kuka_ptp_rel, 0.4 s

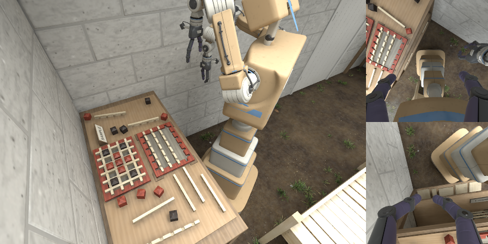R joints 104 14 -110 104 -71 8 40, 360 -138 980, 0 0 -100, -76 65 0, 20, tips 0 -19 146, 0 18 147. L joints 154 -5 -123 86 -54 66 -84, 341 61 1253, 0 0 -100, 5 -100 0, 120, tips 0 69 146, 0 -68 147. Torso joints 577. Base. Camera -111 870 1718, 37 -58 -73, -84 -55 1

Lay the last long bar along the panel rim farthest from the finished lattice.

R: PTP_REL {A1 0.01, A2 0.04, A3 0.02, A4 0.12, A5 -0.01, A6 -0.04, A7 0.07}
R: GRIP(20.9)
L: PTP_REL {A1 -9.28, A2 12.23, A3 4.42, A4 18.19, A5 -1.88, A6 -18.00, A7 18.77}
L: GRIP(90.7)
L: SET_thumb({thumb_x 0.0, thumb_y -5.6, thumb_z 0.3})
L: SET_index({index_x 0.0, index_y 12.5, index_z 0.4})
